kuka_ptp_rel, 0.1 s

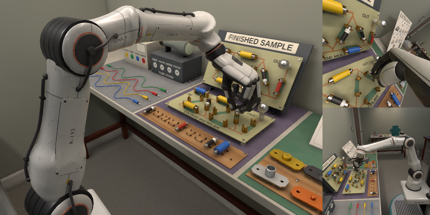R joints -9 14 88 -60 80 55, 670 -17 56, -2 -1 -100, 54 -84 -1, 7, tips 21 56 176, 33 85 178, 9 85 177, -14 60 83, -31 58 76. Torso joints 258. Base. Camera 29 -460 483, 51 71 -49, 79 -61 -5

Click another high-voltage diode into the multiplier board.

PTP_REL {A1 0.04, A2 0.14, A3 -0.06, A4 0.02, A5 -0.10, A6 0.05}
GRIP(0.0)
SET_thumb({thumb_x 0.0, thumb_y 1.8, thumb_z -0.6})
SET_middle({middle_x -0.2, middle_y -1.5, middle_z -0.8})
